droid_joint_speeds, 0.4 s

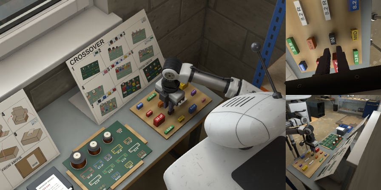R joints 84 90 -80 119 95 -98 118, 624 -172 835, 1 0 -100, -99 -15 -1, 15. Torso joints 517. Base. Camera -130 546 2180, 50 -39 -77, -61 -79 0

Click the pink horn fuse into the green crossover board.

[0.37, -0.03, -0.02, -0.25, -0.07, -0.02, -0.60, 0.87, 0.007, 0.000, 0.000, 0.000]
